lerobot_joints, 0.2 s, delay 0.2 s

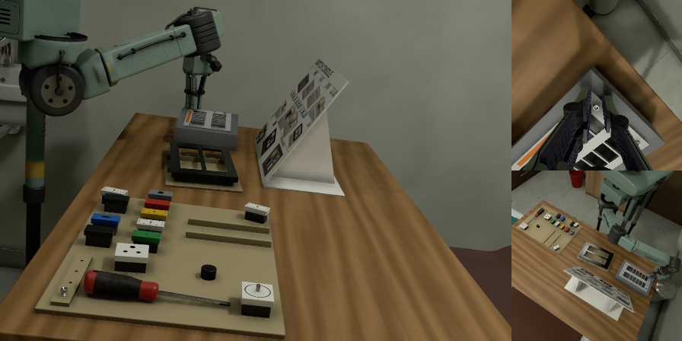R joints -47 111 -100 68 -67 89 140, 324 615 68, 0 0 -100, 47 88 0, 15. Torso joints 584. Base. Camera 939 -1144 454, -21 93 -29, 95 26 14
{"j1.pos": -46.8, "j2.pos": 111.2, "j3.pos": -100.4, "j4.pos": 67.8, "j5.pos": -66.6, "j6.pos": 88.9, "j7.pos": 140.5, "grip.pos": 12, "t1.pos": 583.6, "forward.pos": 0.0, "left.pos": 0.0, "turn_left.pos": 0.0}

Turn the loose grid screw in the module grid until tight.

{"j1.pos": -45.6, "j2.pos": 108.9, "j3.pos": -96.2, "j4.pos": 69.3, "j5.pos": -70.2, "j6.pos": 91.0, "j7.pos": 97.8, "grip.pos": 12, "t1.pos": 583.6, "forward.pos": -0.2, "left.pos": 0.1, "turn_left.pos": 0.0}
